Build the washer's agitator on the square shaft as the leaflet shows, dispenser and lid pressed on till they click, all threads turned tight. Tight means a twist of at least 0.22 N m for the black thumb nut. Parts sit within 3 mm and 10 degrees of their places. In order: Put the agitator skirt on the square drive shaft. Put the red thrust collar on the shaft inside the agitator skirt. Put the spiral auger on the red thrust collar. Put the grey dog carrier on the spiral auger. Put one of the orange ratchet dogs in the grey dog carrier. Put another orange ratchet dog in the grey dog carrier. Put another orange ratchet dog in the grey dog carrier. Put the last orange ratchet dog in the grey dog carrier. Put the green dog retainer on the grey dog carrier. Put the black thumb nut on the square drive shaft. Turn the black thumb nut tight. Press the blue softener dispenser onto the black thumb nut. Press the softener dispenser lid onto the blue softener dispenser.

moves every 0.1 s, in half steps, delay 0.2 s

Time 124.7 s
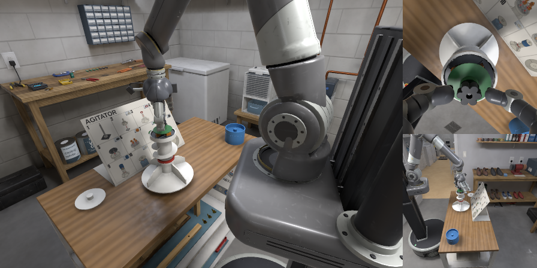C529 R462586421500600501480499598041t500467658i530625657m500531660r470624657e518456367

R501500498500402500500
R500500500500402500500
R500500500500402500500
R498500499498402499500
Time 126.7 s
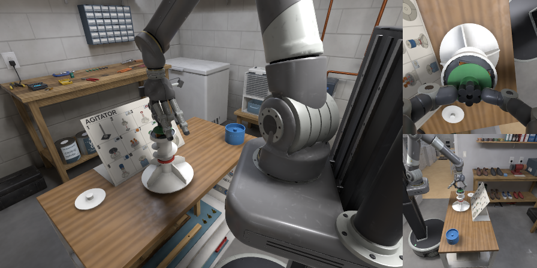C529 R462586421500600500558500419028t500472658i530625657m500524660r470625657e528457378

Rt500500499i500499500m500497498r500499501
Rt500504497i500496503m500489495r500494505
R500500500500504500500t500509495i500493506m500482491r500493506
R500500500500532500500t500510495i500492506m500481490r500492506
R499498502500568500500t500512495i500492506m500481490r500492506
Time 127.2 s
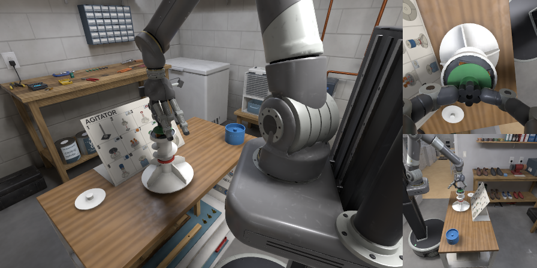C529 R462586421500600500557500418026t500473658i530623658m500522660r470623658e528457378

R499498502500588500500i500492506m500481491r500492506
R499498502503596499500i500492505r500492505
R499498502501598498500i500492505r500492505
R500498500500598500500i500492505r500492505
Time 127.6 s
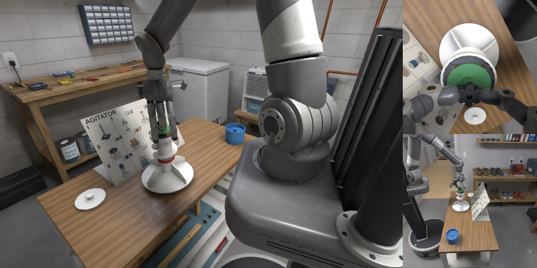C529 R462586421500600500507500400023t500475657i530612667m500521660r470612667e526457376

R499500502500598500500i500492505r500492505
R499500502500598500500i500492504r500492504
R499498502500598500500i500492504r500493503
R502498501500600500500
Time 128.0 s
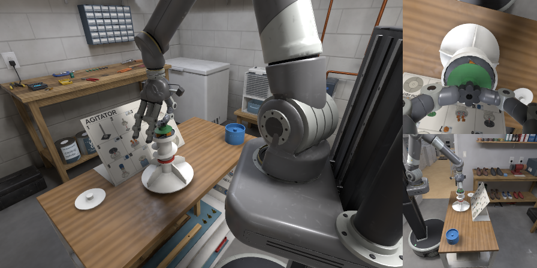C529 R461586421500600500435500424023t500475658i530602673m500521660r470602673e523456374

R502500501500600500500i500496502m500481490r500497502
R502500501500598500500
R502498501500598500500
R502498501500598500500
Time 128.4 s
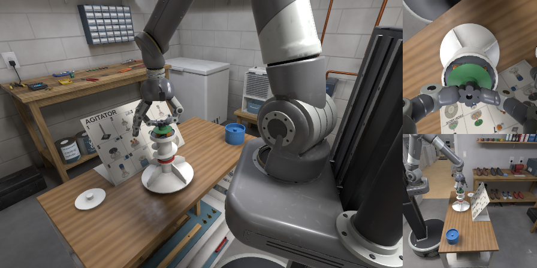C529 R461586421500600500400500491023t500475658i530595676m500521660r470596676e522456371

R502500501500598500500
R502500501500598500500
R502498501500600500500
R502498501500600500500
